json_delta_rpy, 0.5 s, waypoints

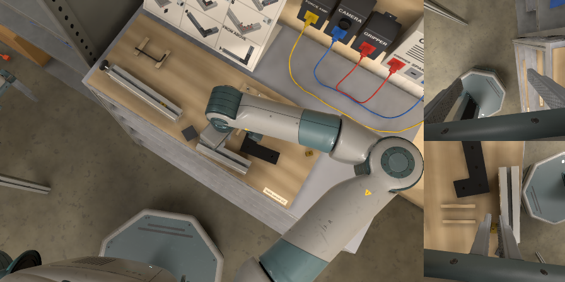R 481 -190 921, -2 -4 -100, -85 53 0, 14. L 422 331 1040, 0 0 -100, 91 -42 0, 128. Base. Camera 240 -182 1867, 24 2 -97, 15 -99 1

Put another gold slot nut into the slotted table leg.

{"right": {"position": {"x": 42.6, "y": 109.7, "z": -2.1}, "rotation": {"roll": 3.4, "pitch": -2.1, "yaw": 5.1}, "grip": 0.00}, "left": {"position": {"x": -0.1, "y": 0.8, "z": -0.3}, "rotation": {"roll": -0.1, "pitch": 0.0, "yaw": 0.0}}, "base": {"forward": -0.2, "left": 0.2, "turn_left": 0.0}}
